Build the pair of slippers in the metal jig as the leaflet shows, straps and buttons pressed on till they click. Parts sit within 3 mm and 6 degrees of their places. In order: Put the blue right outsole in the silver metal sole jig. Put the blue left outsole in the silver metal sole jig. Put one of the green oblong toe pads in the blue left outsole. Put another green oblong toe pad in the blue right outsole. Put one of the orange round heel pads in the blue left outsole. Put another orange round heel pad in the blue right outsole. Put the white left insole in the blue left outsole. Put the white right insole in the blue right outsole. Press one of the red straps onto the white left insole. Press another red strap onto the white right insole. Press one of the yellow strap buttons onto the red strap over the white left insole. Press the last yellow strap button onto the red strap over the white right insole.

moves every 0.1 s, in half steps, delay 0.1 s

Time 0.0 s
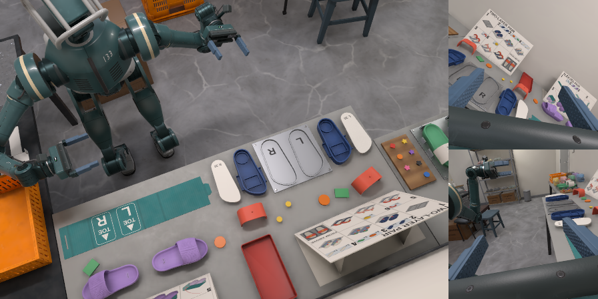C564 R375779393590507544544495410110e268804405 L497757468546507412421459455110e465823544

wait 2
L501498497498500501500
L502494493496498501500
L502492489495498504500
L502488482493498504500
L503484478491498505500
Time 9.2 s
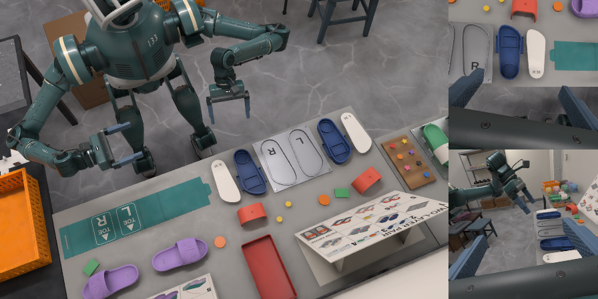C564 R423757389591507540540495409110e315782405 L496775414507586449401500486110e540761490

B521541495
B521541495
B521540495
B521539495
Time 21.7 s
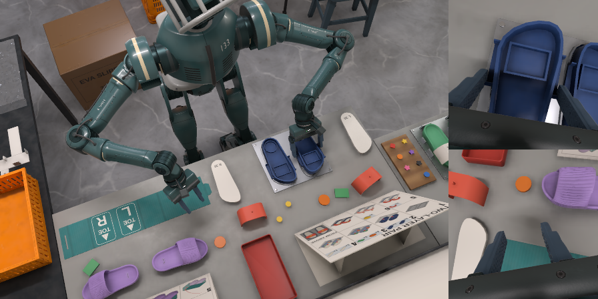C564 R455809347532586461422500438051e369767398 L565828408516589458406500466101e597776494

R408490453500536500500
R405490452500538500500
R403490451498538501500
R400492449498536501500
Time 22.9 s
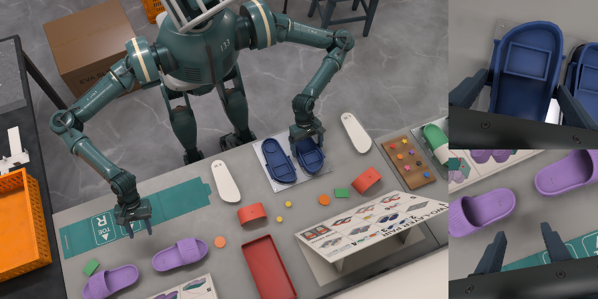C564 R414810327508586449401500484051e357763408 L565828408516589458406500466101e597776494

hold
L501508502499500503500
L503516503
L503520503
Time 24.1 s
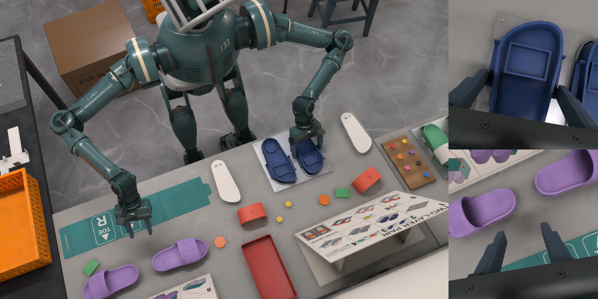C564 R414810327508586449401500484051e357763408 L565832408515589457406499466103e597777495

L500502500
hold
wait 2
R482504491500504500494 L500480500
R463508483500512500500 L501458497
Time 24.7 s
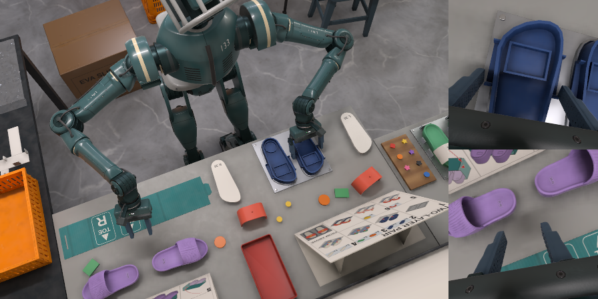C564 R414810327508586449401500484051e357763408 L565832408514589457406498466109e597777496

R440514474500522500500 L507440485499504498500
R427518466498528501500e497496503 L516438467499508498500
R424518463498532501500e501496497 L530456439497512499500
R424516463498534501500 L543478416497516499500
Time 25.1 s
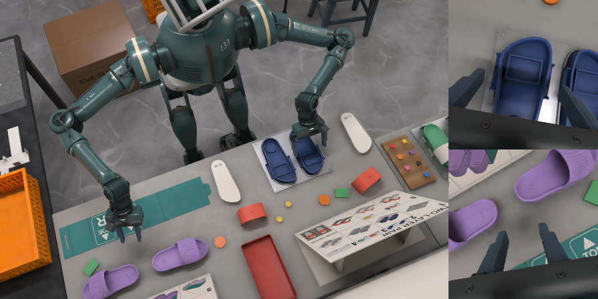C564 R403813322501586448400500498045e356763409 L567822405514589456405499468109e597774494

R428516463498536501500 L548494405496518499500e493504448
R427518466498536501500 L549500403496520499500
R430518467498536501500 L550502405496522499500
R427520466498536501500 L552506404494522500500
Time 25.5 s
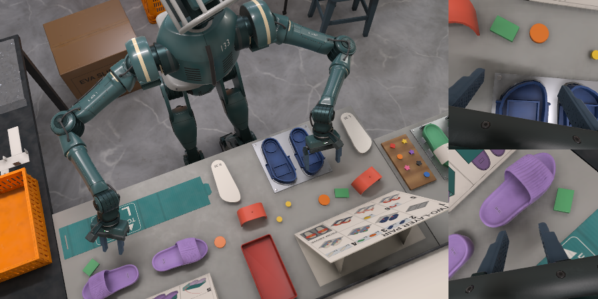C564 R386817313486585449403500526045e359765407 L577819384508588452402499482109e595776480

R426522464498536501500 L554506405493520498500
R424524464498534501500 L555510414493518498500
R431528466498530501500 L554522441496516499500
R442532471498524501500 L548536473497512499500
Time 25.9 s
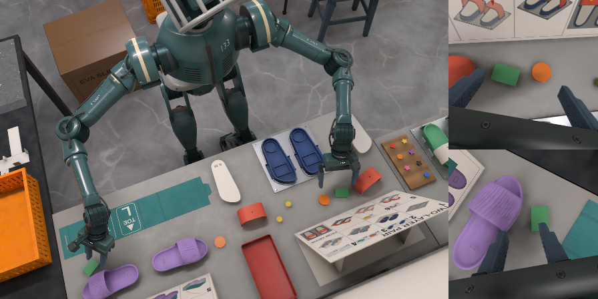C564 R370822306473585454413500549045e364768402 L588820365501586448400499497109e590777468

R464530481498516501500 L531538492497508499500
R482528491499508503500 L512534498497504499500
R495518498 L502520499
L501508502
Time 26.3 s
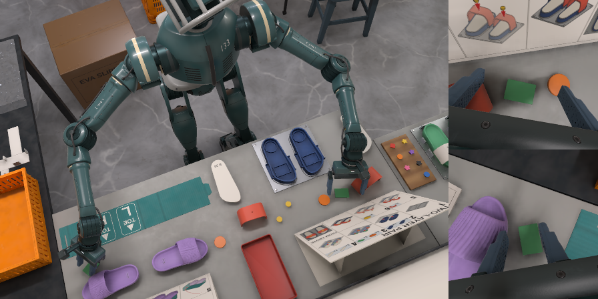C564 R363828303468584456419499558045e368770400 L594828363499585447400500502109e589779467

hold
hold
hold
R499512503499502498500 L500502500500500500460
R499524504 L500502500500500500460
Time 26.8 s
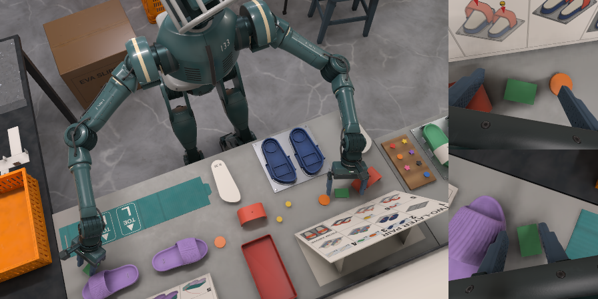C564 R363828303468584456418499558045e367770400 L594828363499585447400500502109e589779468

R498528507 L500500500500500500460
R500524506 L500498500500500500463
R499522504500502500500
R501518502 L500500500
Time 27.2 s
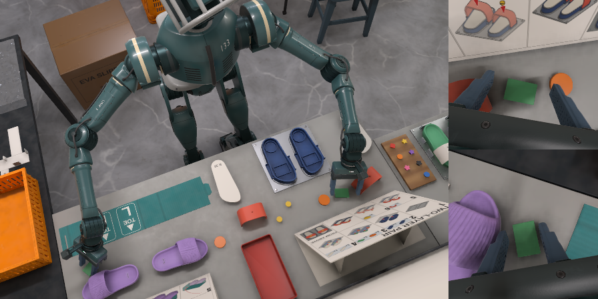C564 R363834304468584456419500559045e368772400 L594828363499585447400500502074e589779468

R500510500
L500502500
L497512499
L497522497
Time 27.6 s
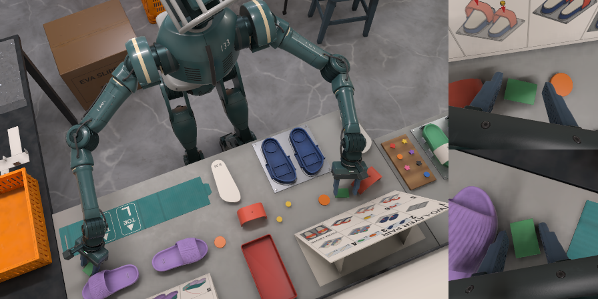C564 R363836304468584456420500559045e368773400 L594828363499585447400500502059e589780467

L497526497500502500500
L497524499
L498520501
L500514500
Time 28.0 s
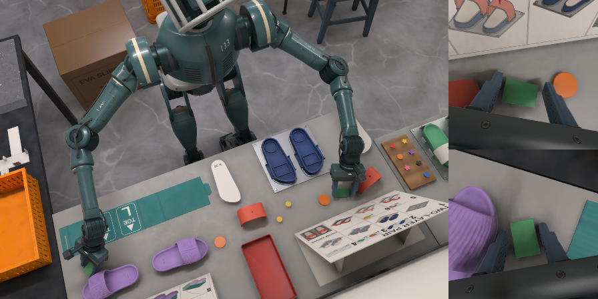C564 R363836304468584456419500559045e368773400 L593833363499585447400500503059e588782467

L500508500
hold
hold
hold
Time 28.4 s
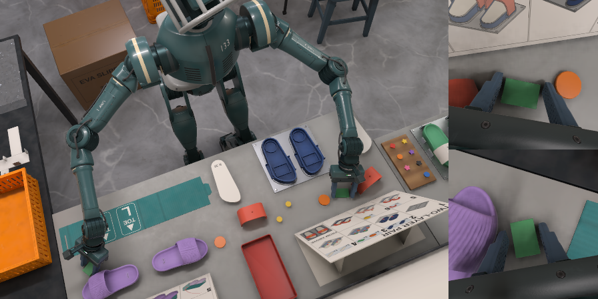C564 R363836304468584456419500559045e368773400 L593835363499585447400500503059e588782467

R500500500500500500486 L500500500500500500488
hold
hold
hold
hold
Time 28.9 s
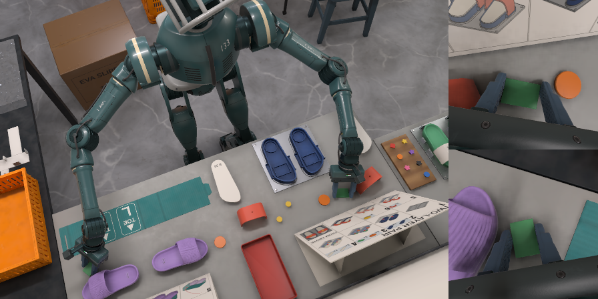C564 R363836304468584456419500559034e368773400 L593835363499585447400500503050e588782467

R500500500500500500496 L500500500500500500496
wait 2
R500480500 L500482500
R503458503500498500500 L499464503
R526444514500488500500 L490446514500494500500
R557446529500476500500 L477444531500488500500
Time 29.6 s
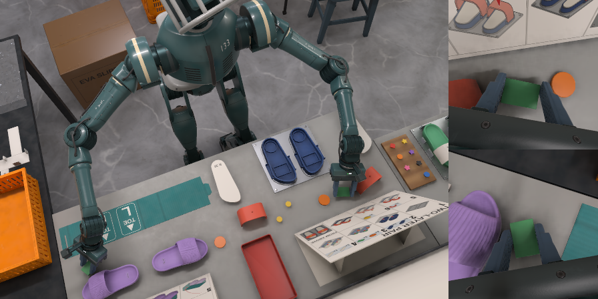C564 R365829305469584455418500557034e365770402 L592828364499585447400500501050e590780468

R583458544500468500500 L463454553500482500500
R596472552500464500500e467478528 L454470569500478500500
R603482556502462499500e473482526 L447482575501474502500
R599486555502460499500e479484520 L446486576503472501500
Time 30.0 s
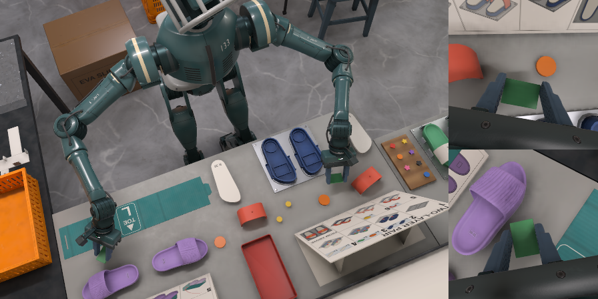C564 R384821315481584448406500535034e358765408 L583821377507585447401500486050e594777480

R596490552502460499500 L444492576502474499500
R593490549500460500500 L446496576502476499500
R590490547500460500500 L453504567500480500500
R586490547500460500500 L462512555501484502500
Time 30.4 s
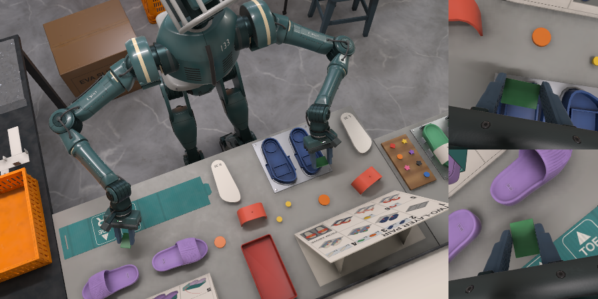C564 R401819324494584446401499510034e356764410 L573820391516585449404500470050e596776486

R585490545501458497500 L474522536503490501500
R584490543502458499500 L489524517502494499500
R582490542500460500500 L495518504
R580490542500460500500
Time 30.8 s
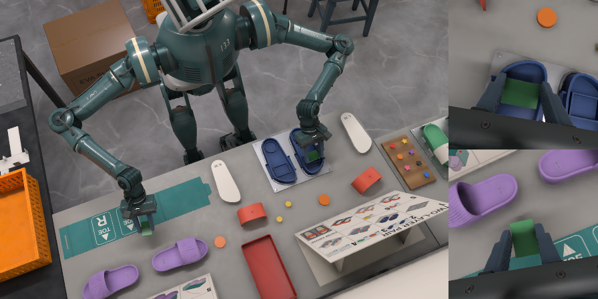C564 R420817334512584447403500477034e356764410 L569824397519585451407500464050e596778489

R578490543500460500500
R577490541500460500500
R579490541500460500500e515500482
R579490541500460500500
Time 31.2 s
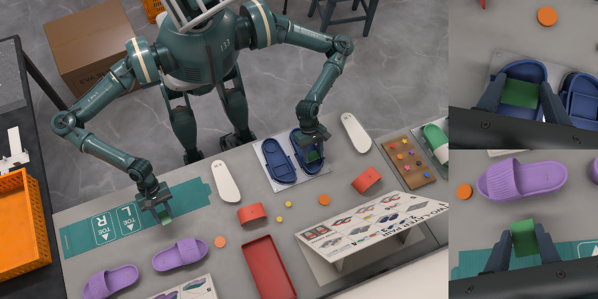C564 R437815343527584453413500450034e358765407 L569824397519585451407500464050e596778489

R577490541500460500500
R578490543500460500500
R576490542499460498500
R577490541500460500500
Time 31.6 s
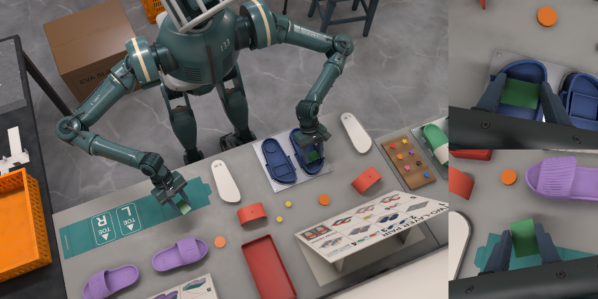C564 R451813350538584461428499430034e362766404 L569824397519585451407500464050e596778489

R577490541500460500500
R580490542502460499500
R580490542502460499500
R582488542500460500500
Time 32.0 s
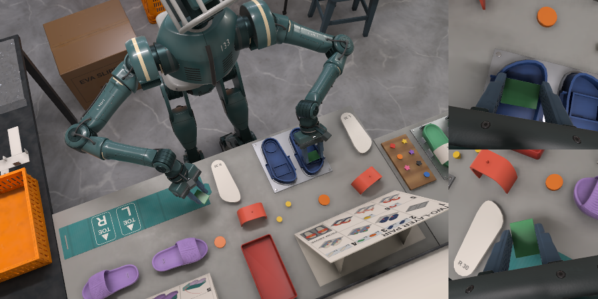C564 R469811360549584475454500411034e372769396 L569824397519585451407500464050e596778489

R583490544500460500500e557500464
R586490547500460500500e562500464
R588488546500460500500
R588488548500460500500
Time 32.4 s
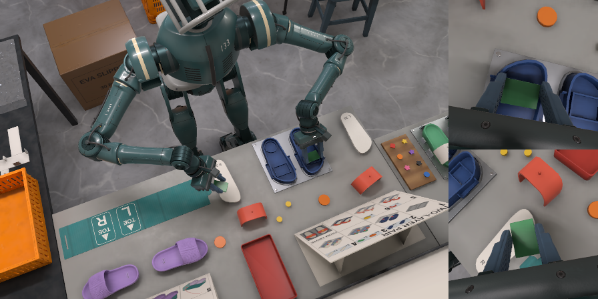C564 R487809370553584490482500402034e385770389 L569824397519585451407500464050e596778489

R593488549499460498500
R596488552499462498500
R598490553500462500500
R600494552498464501500
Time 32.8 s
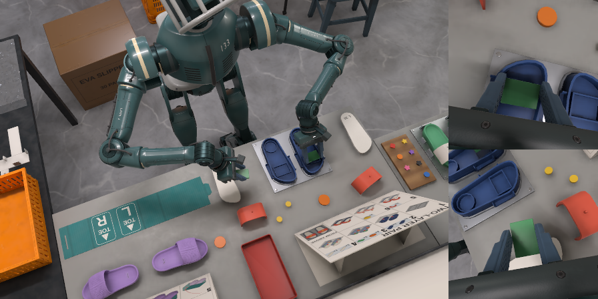C564 R507806380554584506510501401034e404771384 L569824397519585451407500464050e596778489

R590502547498470501500
R575508540500476500500
R546516524499484498500
R523522513499490498500 L500500500
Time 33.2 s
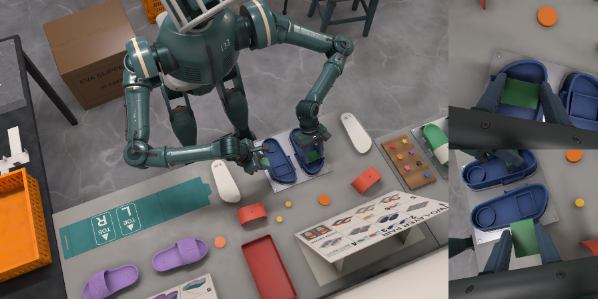C564 R523808388552584515528500404034e420772383 L569824397519585451407500464050e596778489

R508518504
R503508501
hold
hold
L503512501498500501500
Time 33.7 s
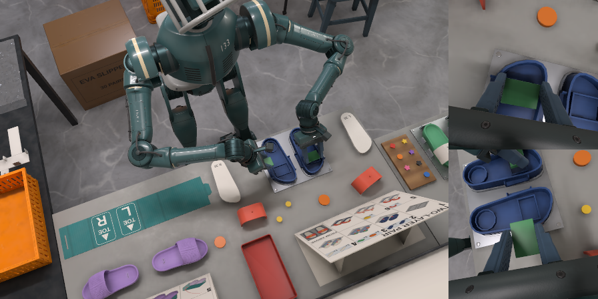C564 R524810389552584516530500405034e421773383 L569824397519585451407500464050e596778489

L503524501496502501500
L503526501496502501500
L502516499
L500512500
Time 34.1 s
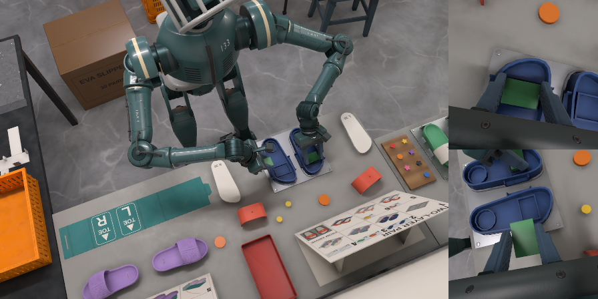C564 R524810389552584516530500405034e421773383 L569827397518584449406499465050e596779491

L500508500
L500506500
hold
hold
L500500500500500500500
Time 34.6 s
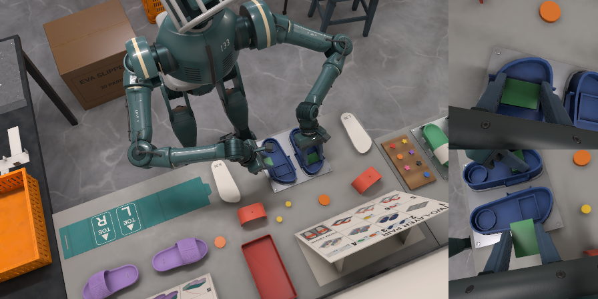C564 R524810389552584516530500405034e421773383 L569829397518584449406499465050e596779491

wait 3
L500500500500500500510
L500500500500500500503
hold
hold
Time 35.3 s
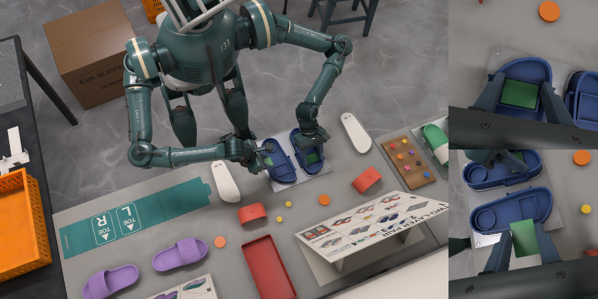C564 R524810389552584516530500405034e421773383 L569829397518584449406499465053e596779491

hold
hold
R514510504 L502486499501500502500
R530520507500498500500 L501468497
R548534509500496500500 L503452484500506500500
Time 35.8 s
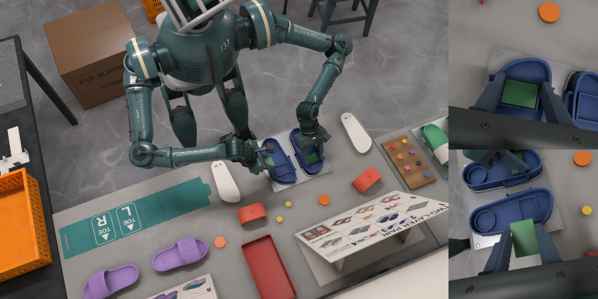C564 R527812389552584516530500405034e424774384 L569826397518584449406498465053e596778491

R559542512500496500500 L504448469500512500500
R559546512500496500500 L510464442502520499500
R550544510500496500500 L515486419502526499500
R534534505 L515504408503528501500
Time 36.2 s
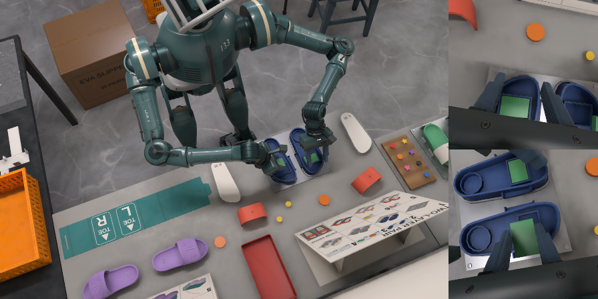C564 R538821392551584519534500406034e435778387 L571819386511585448403499477053e595778484

R518526504 L515510406501530502500
R507514502 L516516410500530500500
L517520414499530498500
L514526423499524498500
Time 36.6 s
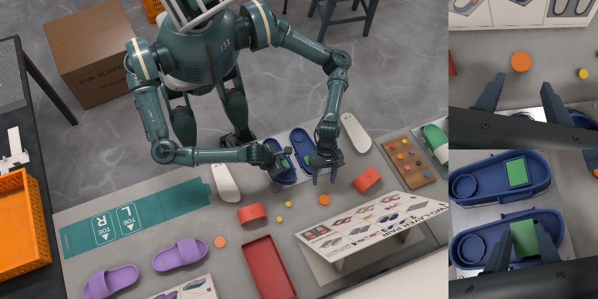C564 R540825392551584518534500406034e438779388 L575821367500585448400499499053e590780469

R500500500 L511530439499518498500
L505532465500512500500
L504528486
L501518497
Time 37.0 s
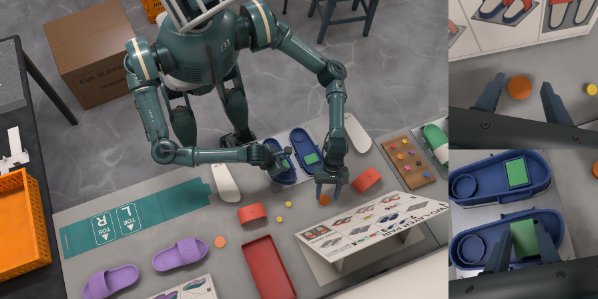C564 R540825392551584518534500406034e438779388 L576827358495585448400499508053e586781462

hold
hold
hold
R502514493501500502500 L500510500
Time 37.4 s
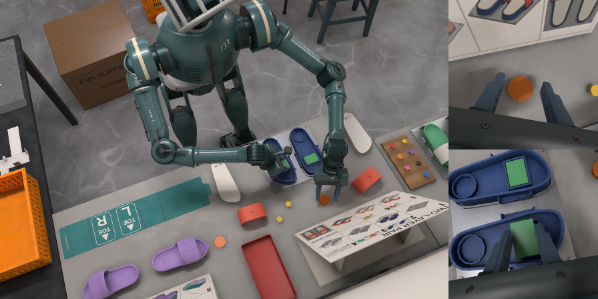C564 R540825392551584519534500406034e438779388 L576828358495585448400499508053e586782462

R504526488502500506500 L498520501499502498500
R503526490 L497526499
R501516497 L498524501
R499512498 L500518500
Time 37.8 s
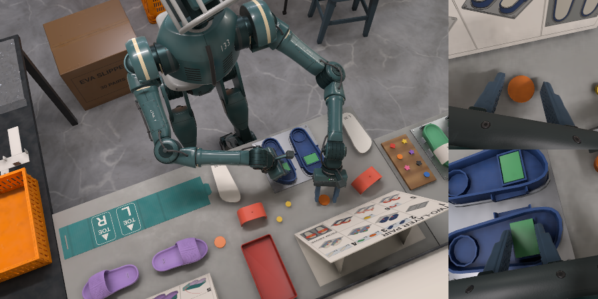C564 R541829391549585520534502406034e440780389 L576832358496585448400500509053e585783462

R499510498 L500514500
R500506500
hold
L500500500
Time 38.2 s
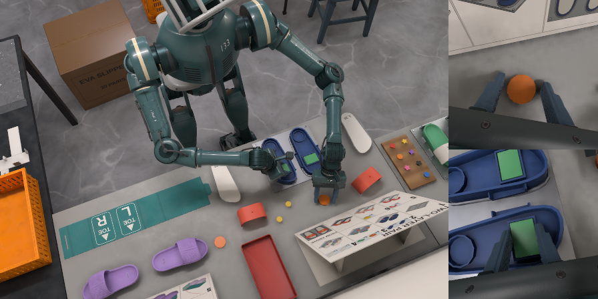C564 R541830391549585519534502406034e440781390 L576834358496585448400500509053e584784462

hold
R500502500500500500510 L500500500500500500484
R500502500500500500507 L500500500
hold
hold
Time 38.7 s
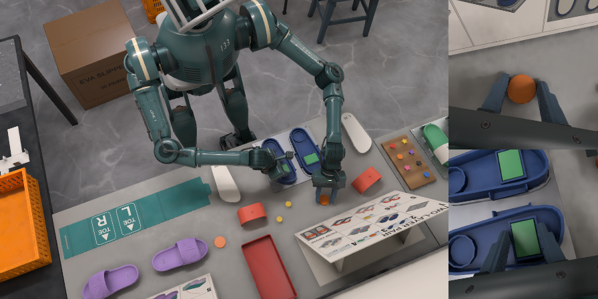C564 R541830391550585519534501406041e440781390 L576834358496585448400500509041e584784462

hold
hold
R500482500501502502513 L500492500
R497460497 L499482503
R486442484500504500500 L483474512499504504500
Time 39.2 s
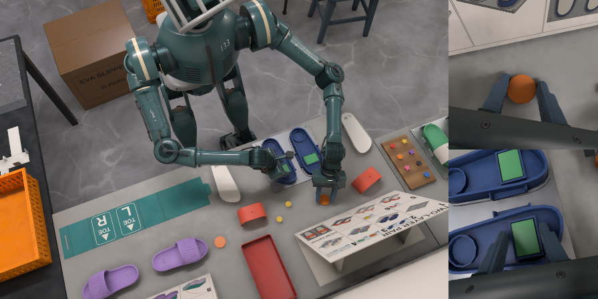C564 R541826391549585519533502406054e439779389 L576833358496585448400500509041e585783462

R469442464500510500500 L465472527501508510500
R448456442500514500500 L447464548501512516500
R434472425499518498500 L439454567502516518500
R428486419500520500500 L443448581499516517500
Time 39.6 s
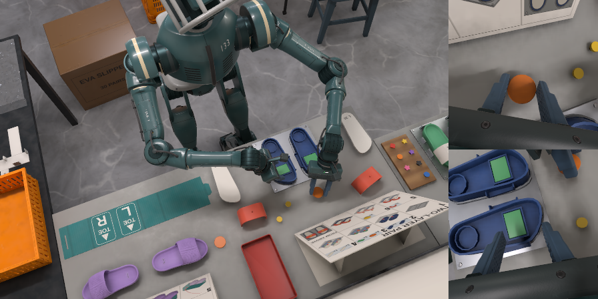C564 R533818382550585515526502403054e433775386 L568827366486585449401492515041e588783467

R427492417500522500500 L451448586499516515500
R427494415500524500500 L463454595498516511500e534470581
R427494415500524500500 L474460602496516506500
R427494415500524500500 L486470608496514501500
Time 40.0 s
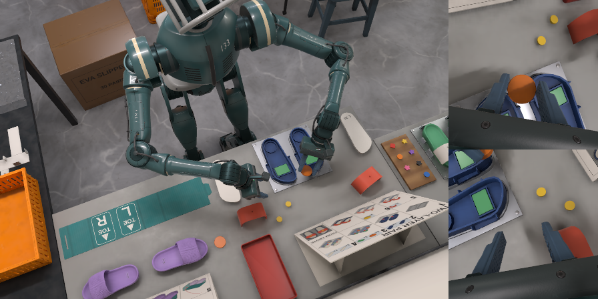C564 R516816362553585505507501400054e416773383 L558816387472582449405485527041e596776487

R427494415498526501500 L495482609497514497500
R427496415498526501500 L500498610499514490500
R424496414498526501500 L502510611499514484500
R427498415500524500500 L503524607500514481500
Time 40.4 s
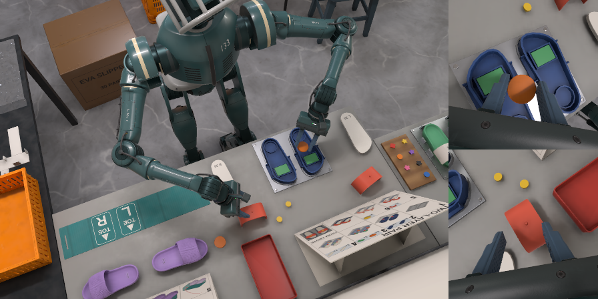C564 R502815347553585496491501400054e408772383 L557814407472582450407490535041e599769503

R426504413500524500500 L503536601499514479500
R429518416500522500500 L500544563502508487500
R431532422498520501500 L500544525
R450550439498518501500 L501530502502500499500
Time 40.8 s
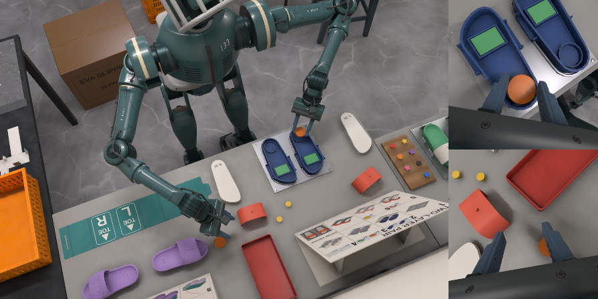C564 R487817329551585487475501403054e402772384 L557821424478585452409500542041e598757518

R469558464498514501500 L499512498
R487552486500508500500
R496540495500504500500 L500500500
R502520499
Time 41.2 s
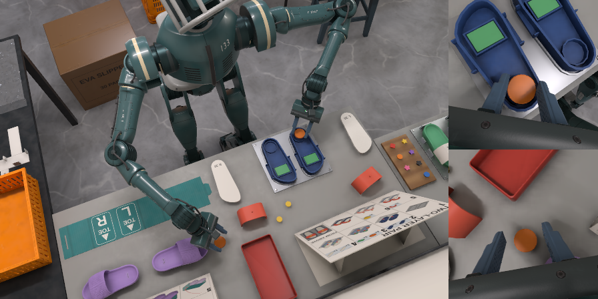C564 R481828323550585483467500406054e402776385 L557824424478585452409500542041e598759517

R500508500
hold
hold
R499510503 L500510500
R498520505500502500500 L500518500499500503500
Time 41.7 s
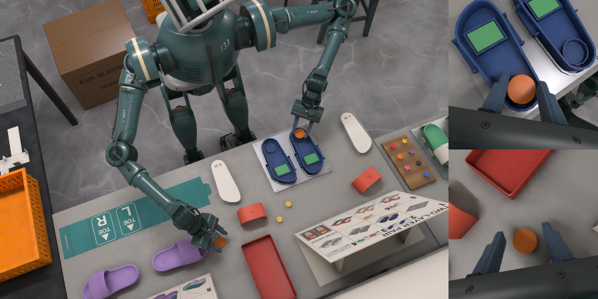C564 R481829323550585483467500406054e402777386 L558824424478585452409500542041e598759517

R496526506 L500516500
R495524504 L502510499
R497522503
R500518500
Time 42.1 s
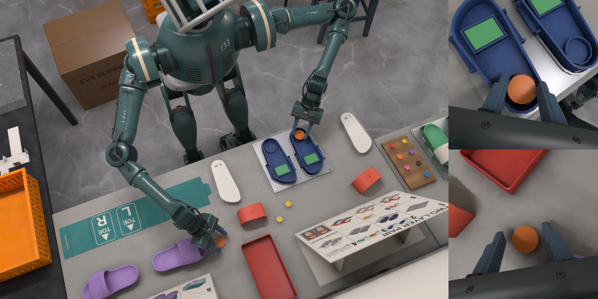C564 R480834324550585482466500406054e401779386 L558827424477585452409499542041e598760517

hold
hold
hold
L499500503
R500500500
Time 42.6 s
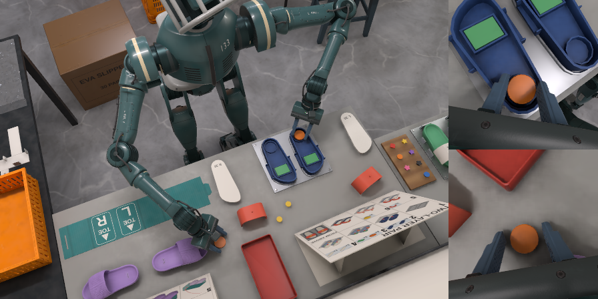C564 R480836324550585482466500406054e401779387 L558827424477585452409499542041e598760517

hold
hold
R500500500501500502483 L500500500500500500510
L500500500500500500506
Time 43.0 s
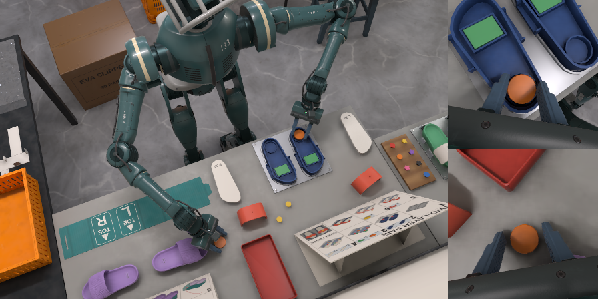C564 R480836324549585482466500406049e401779386 L557827424477585452409499542041e598759517

hold
hold
hold
hold
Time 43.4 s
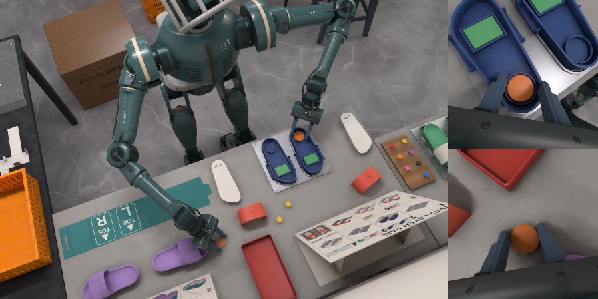C564 R480836324549585482466500406041e402779386 L557827424477585452409499542047e598759517

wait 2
R500480500 L500482500500500500538
R501456502 L502462499
R501426504 L518446498502492499500
R505412513500502500500 L539442495502482499500
